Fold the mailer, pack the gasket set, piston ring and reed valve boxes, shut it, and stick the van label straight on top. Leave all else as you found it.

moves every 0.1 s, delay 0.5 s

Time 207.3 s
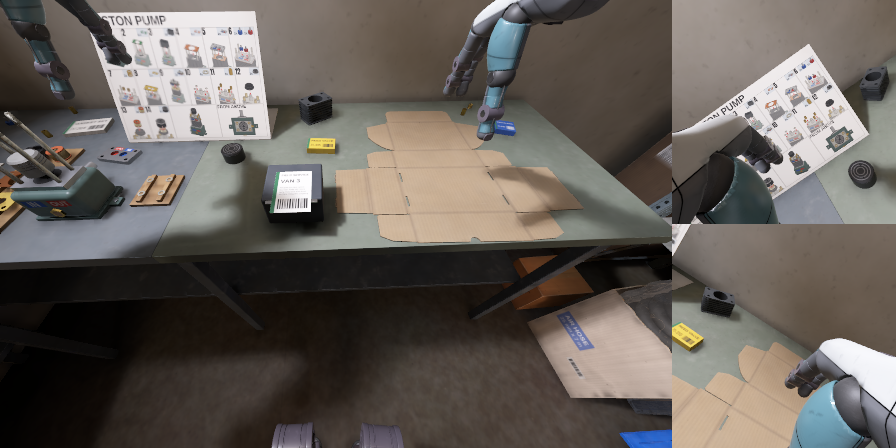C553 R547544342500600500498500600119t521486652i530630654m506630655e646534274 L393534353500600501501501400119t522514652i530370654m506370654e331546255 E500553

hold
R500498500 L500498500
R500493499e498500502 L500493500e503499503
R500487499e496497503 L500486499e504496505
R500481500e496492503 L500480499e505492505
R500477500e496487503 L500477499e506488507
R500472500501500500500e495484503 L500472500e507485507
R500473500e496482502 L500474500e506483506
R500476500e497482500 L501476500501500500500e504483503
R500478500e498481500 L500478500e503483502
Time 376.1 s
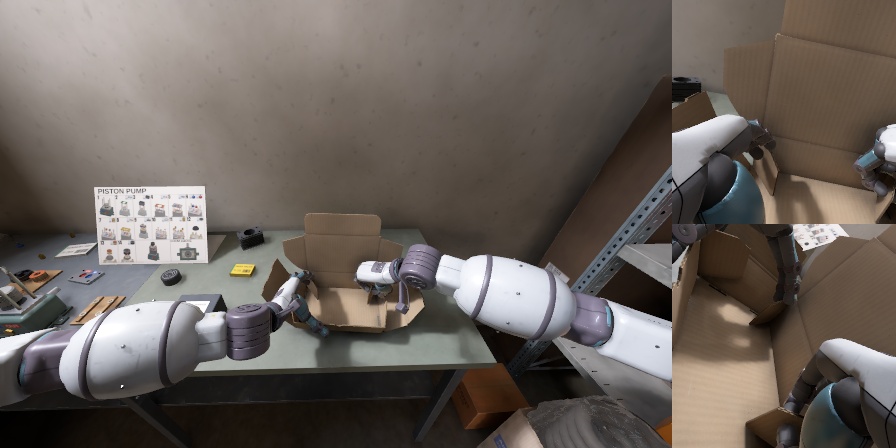C533 R521646372510595529417492555000t524546633i528564635m508556578e633586281 L480639355563573526530507405119t521533640i531350640m506351642e348585276 E500533

L498501503499500500500i498506504m500506504
L496501506i498509507m500509507
L495500507499500500500i498511508m500511507
L495500506i498512508m500506504e498493501
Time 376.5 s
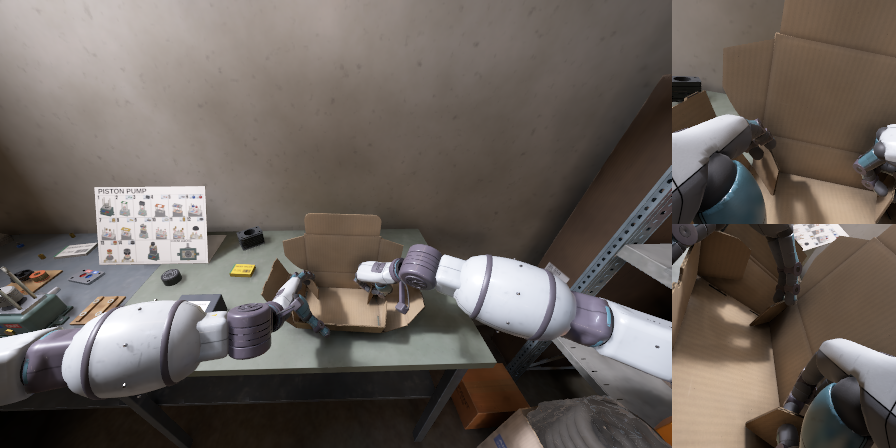C533 R521646372510595529417492555000t524546633i528564635m508556578e633586281 L480639355563573526530507405119t521534640i532350640m506351642e348585276 E500533

L495501506i498507504m500506503e498493501
L496502505t499499500m500501500e499494501
L497504504496500499500t499495502i498505501m500502500
L498505503495500499500
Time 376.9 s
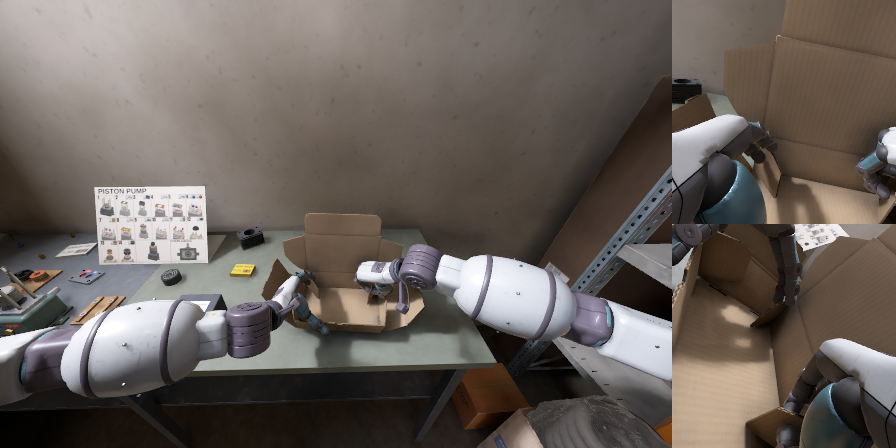C533 R521646372510595529417492555000t524546633i528564635m508556578e633587281 L479638356563573527530508405119t522535640i532356646m506359649e348584276 E500533

L498506502495500499500t499495503i498505502m500501501
L499507502495500499500t499496502m500501501
L499508502495500499500t500496502i496506503m501502502
L499508502t500494502i496507503m501503502
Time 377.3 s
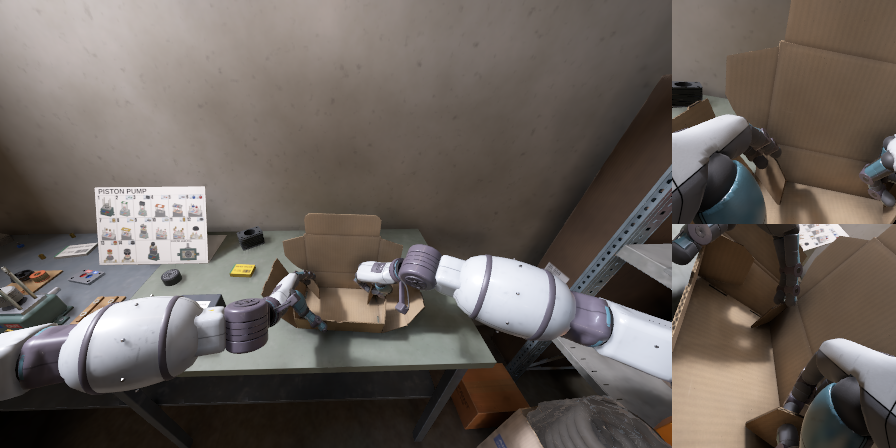C533 R521646372510595529417492555000t524546633i528564635m508556578e633587281 L478638358563573526531508405119t522533641i532363649m506364651e347582276 E500533

L499508501t500494502i495508503m501504502
Lt500493503i495510504m501505502
Lt499493503i495511504m501505502
Lt499493503i495511504m501505502
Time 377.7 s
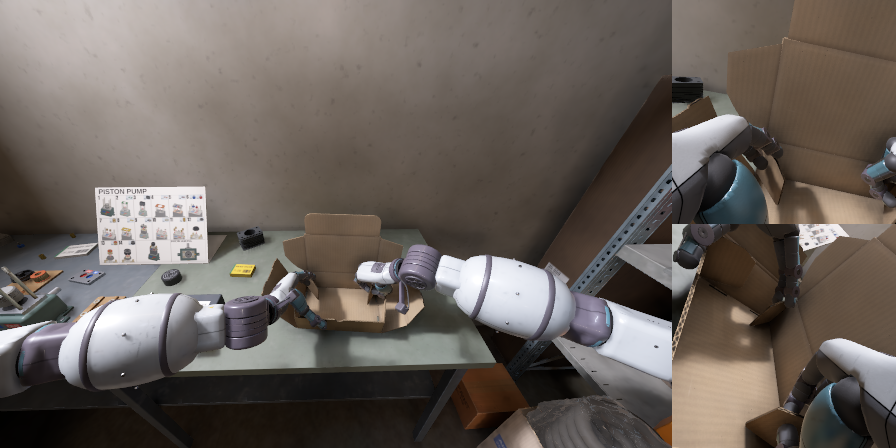C533 R521646372510595529417492555000t524546633i528564635m508556578e633587281 L478638358564573524531505405119t522528644i535364650m505365651e347582276 E500533

Lt499492503i494513504m501505502
Lt499491502i494514504m501506501
Rt504511496i503488492 Lt499491502i494515504m501506501
Rt501503499i501496498 L501508499495501499500t499496502i494512504
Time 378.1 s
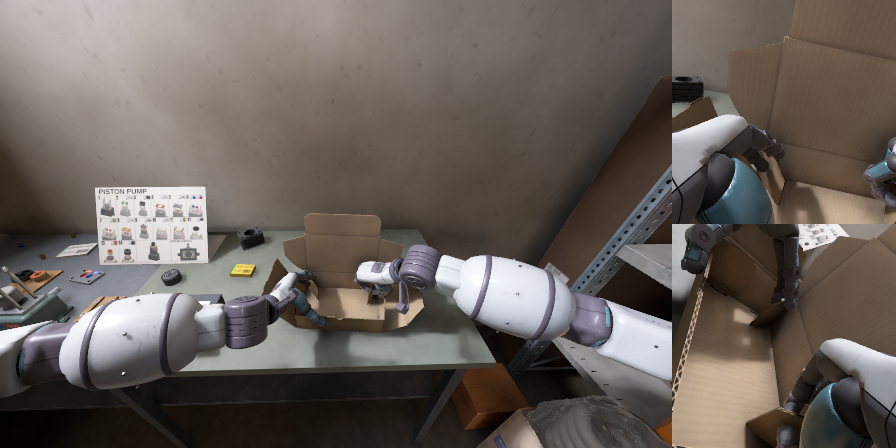C533 R521646372510595529417492555000t524546633i528564635m508556578e633587281 L478639359564573525531505405119t522521647i535366652m505369653e347582276 E500533

R501506499500498500500t500499500i500501500 L501509499t499501501i494509503m502502501
R503505498500492498500 Lt499503499i494508502
R505504497500487497500t500499500i500501500 Lm502501500
R505504498500490498500t500499500i500501500 Lt499502499i494507502
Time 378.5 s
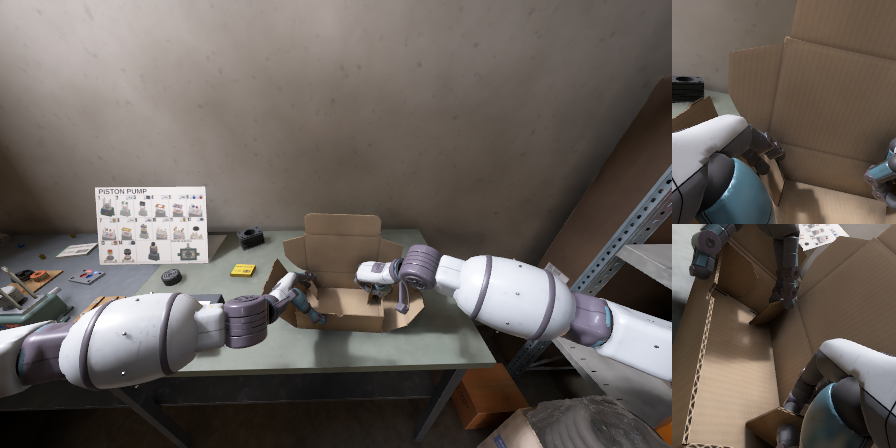C533 R521646372510595529417492555000t524546633i528564635m508556578e633587281 L478639359564573525531505405119t523514649i535369653m504373654e347582276 E500533

Rt500496500i500502499 Lt500501500i494505501
Rt500493500i499508499m500498504 Lt500501500
Ri498510499m500499507 Lt500501500i494504501
Rt500497501i498509500m500498512 Li494504501m502499500
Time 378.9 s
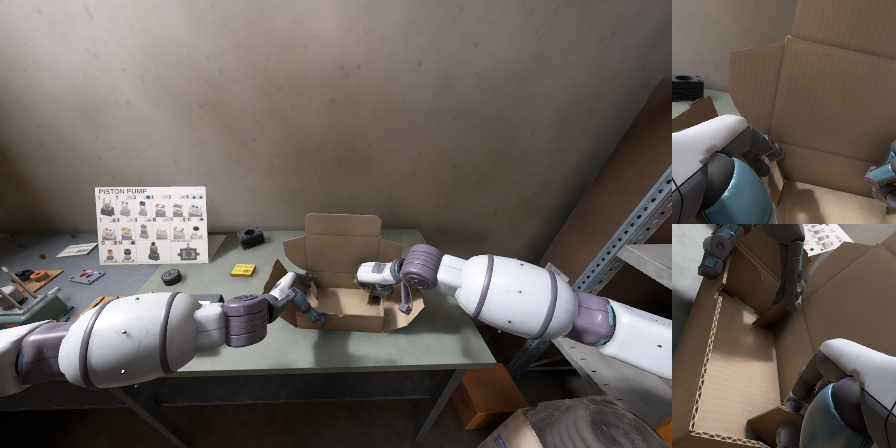C533 R521646371509595530412494547000t524545633i528567635m508556578e634584281 L478639359564573524531504405119t522517649i536371654m504375655e347582276 E500533

Rt500501501i499503501m500499509
R501507501499499500500t501500500i500501500m500500515 Li494504501
R502508501499496499500m500501514
R504508500499492498500m500502515 Li494504501
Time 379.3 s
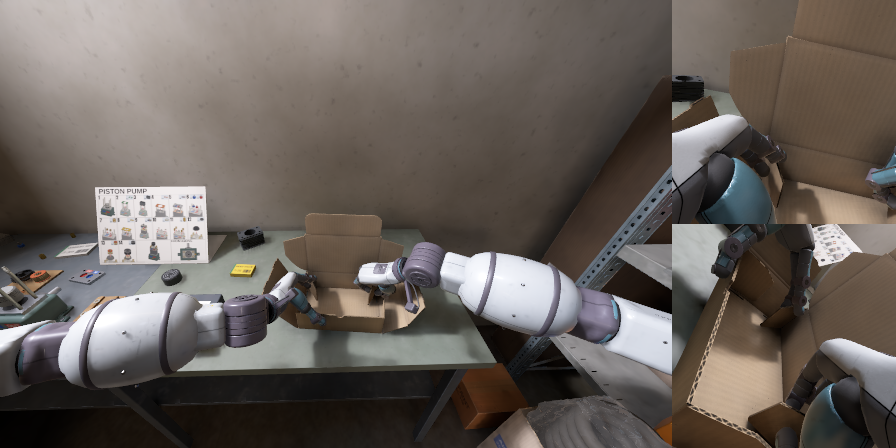C533 R522646371508595531410494544005t524539633i527574635m508555580e635583281 L478639359564573524531504405119t521520648i536371654m504375654e347582276 E500533

R506508499499489497500t500499500m500504514
R507509499499488497500 Lt501500500
R507509500499488497500m499505510
R507509500498487497500i500498500
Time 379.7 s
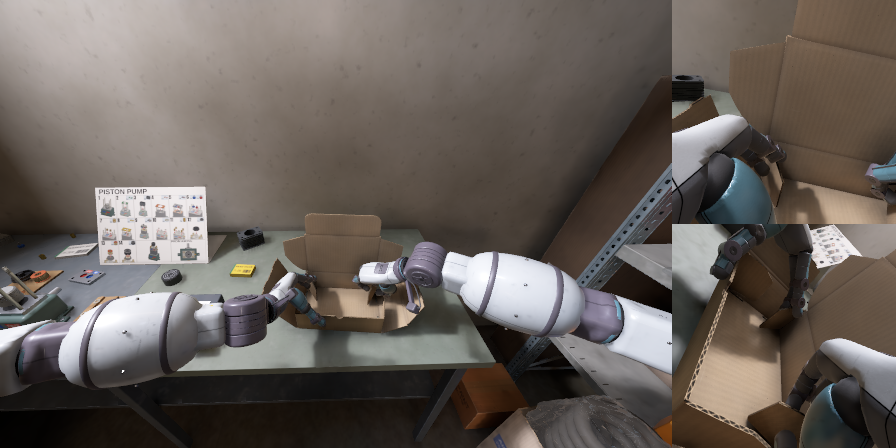C533 R522645371508594532409493542005t524539633i526578635m509552589e635583281 L477639359564573524531504405119t521521648i536371654m504374654e347582276 E500533

R507508501498485497500
R508508501498485497500i501494498m499502506
R509507500499485496500i502492497m499502505e499493505
R510505500498484496500i502489496e499493505
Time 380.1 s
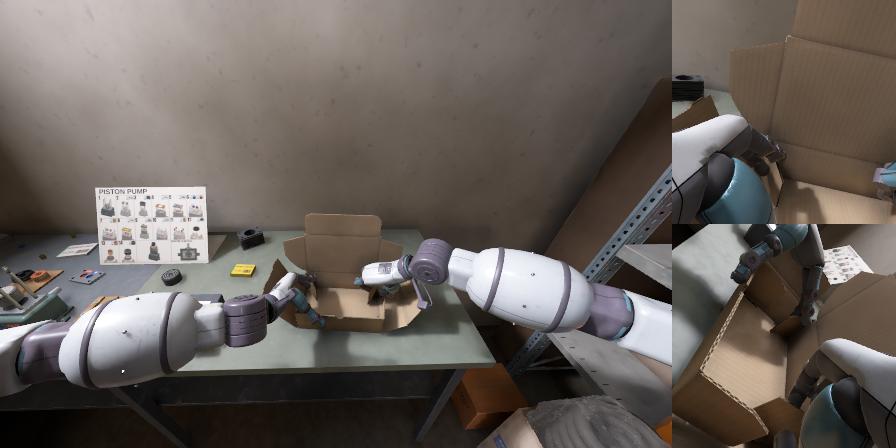C533 R524644370505594534404495527009t524538633i526581636m509553595e637579280 L477639359564573524531504405119t521522647i536371654m504374654e347582276 E500533

R509495500498487497500i502487496e499492504
R505482501i502486495m500502503e500491503
R502468500499498500500i502488495e503486501 L501508500
R500461496497500502500m500499497e506485498
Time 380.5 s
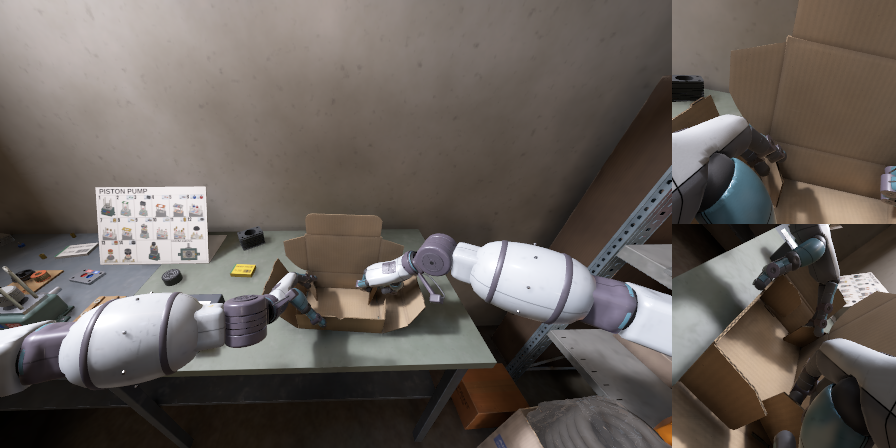C533 R526643370502594535400499508012t524538633i525586638m508555598e638576281 L478639359564573524531504405119t521522647i536371654m504375654e347582276 E500533

R501457491495501506500i501496498m500499496e510486492
R502458485493503509500i499504502e513488487
R504457481492503511500i499506503m500499497e515488483
R504457480491503511500i499506502m500499497e515489482
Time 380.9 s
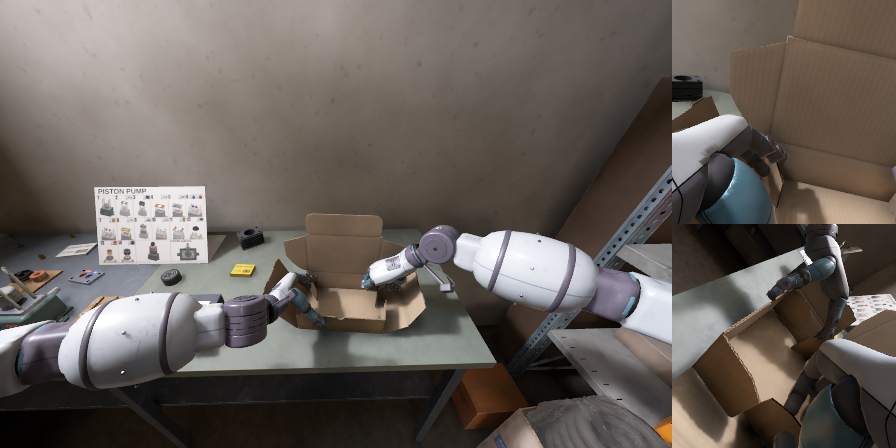C533 R527637369500594534400501497008t524538633i526576635m508556601e638572282 L478638358564573524530504405119t521523647i536372654m505375654e347582276 E500533

R502469486493502508500
R501487494496501504500m500499497
hold
Lt500498501
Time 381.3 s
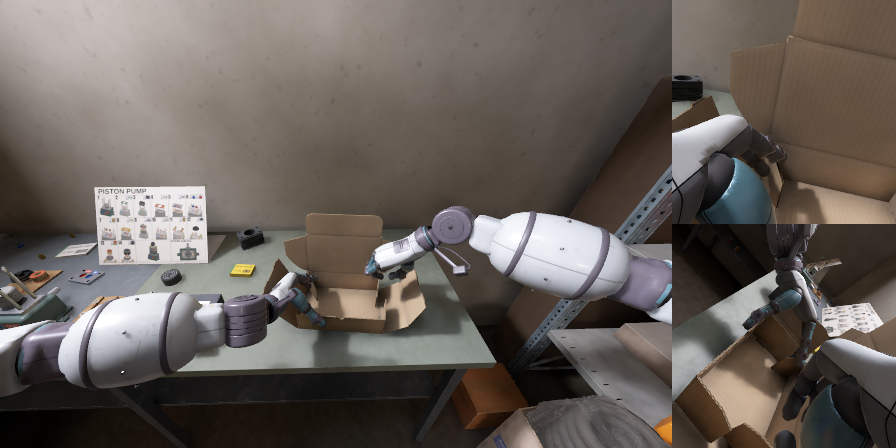C533 R528619363491596527400490500007t524538633i527575634m508555597e643567277 L478638358564573524531504405119t521522647i536372654m504375654e347582276 E500533

hold
hold
hold
R499503502
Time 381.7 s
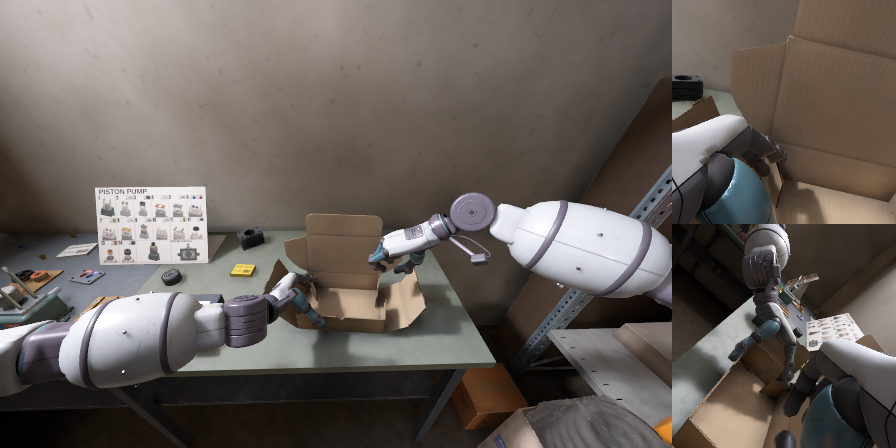C533 R528611359484596521401483503008t524538633i526578635m508554593e645565274 L478639359564573524531504405119t522522647i536372654m504375654e347582276 E500533

hold
hold
hold
Rt500500501i500501501
Rt500495507i499508510m500501508
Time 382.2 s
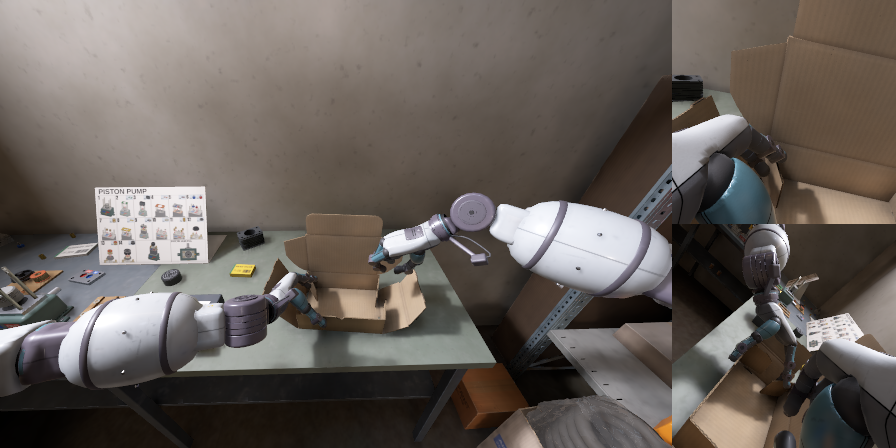C533 R528611359484596521401483503008t524538633i526578635m508554593e645565274 L478639359564573524531504405119t521522647i536372654m504375654e347582276 E500533

Rt500483517i497525518m499508530
Rt500463519i500540517m498538554
Rt501459513i504541508m498567552
Rt499468503i502526500m499561530
Rt497484498i504511498m500542507
Rt497492498m500518500
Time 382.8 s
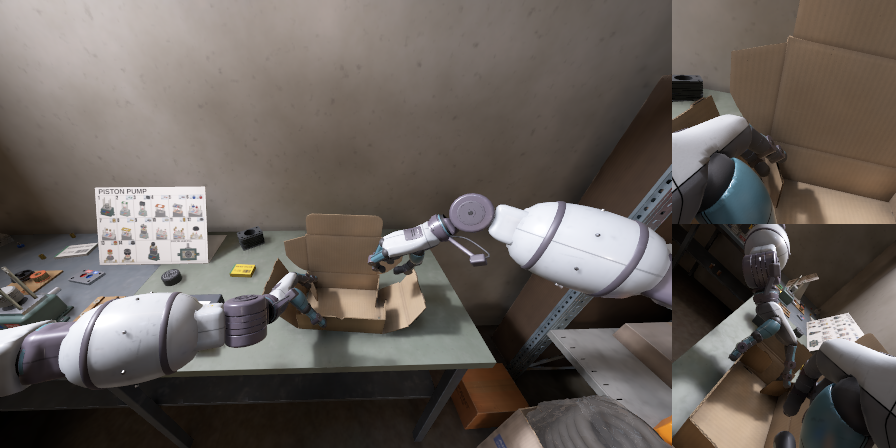C533 R528612359484596521401483503013t524535637i526583642m508554598e645565274 L478639359564573524531504405119t521522647i536372654m504375654e347582276 E500533

Rm500509499
Rt499500500i501499501m500501500
R510502500500505502500t500509501i500492501m500495499
R526502498499512505500t500513501i500488501m500491500 L501508500
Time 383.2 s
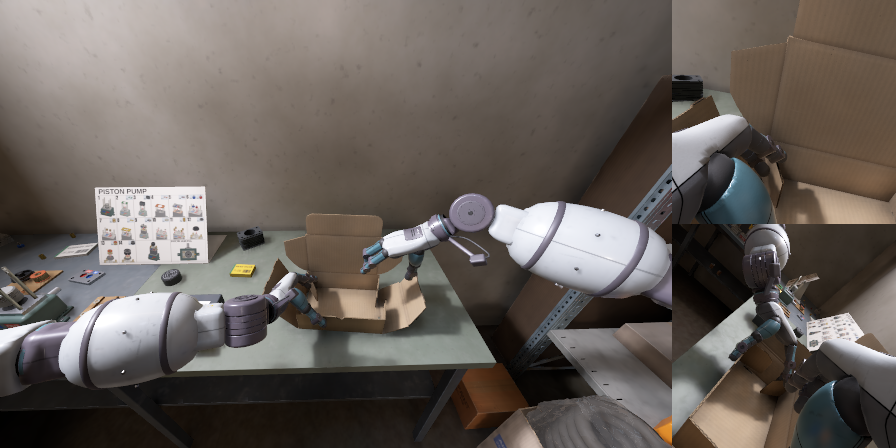C533 R528612359484596521401483503111t524492653i527629654m506618655e645565274 L478639359564573524531504405119t521522647i536372654m504375654e347582276 E500533

R539502496499518507500t500513501i500487501m500489500 L501507501
R543502495499520507500t500512500i500489500m500489500 L501507501
R542503495499520507500t500511500i500489500m500489500e524487453
R541504496500519508500t500511500i500489500m500489500e521485454 L500506502
